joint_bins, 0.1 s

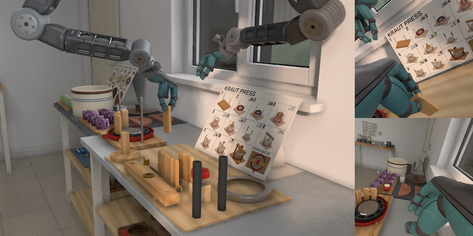R joints 0 41 -39 114 41 -32 17, 399 -67 312, -3 45 -89, 87 45 20, 20, tips 15 29 124, 23 64 125, 6 64 126, -10 40 66. L joints -9 39 -71 120 -26 -53 51, 177 30 218, 1 1 -100, -81 59 -1, 7, tips 15 -34 124, 23 -56 126, 6 -56 126, -10 -42 56. Torso joints 761. Base. Camera -1046 -229 466, 96 17 -22, 18 -98 0

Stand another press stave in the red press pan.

128 128 128 128 128 128 128 53 128 128 128 128 128 128 128 128 128 128 128 128 131 130 136 127 135 128 130 0 128 128 128 128 128 128 128 128 128 128 128 128 128 128 128 128
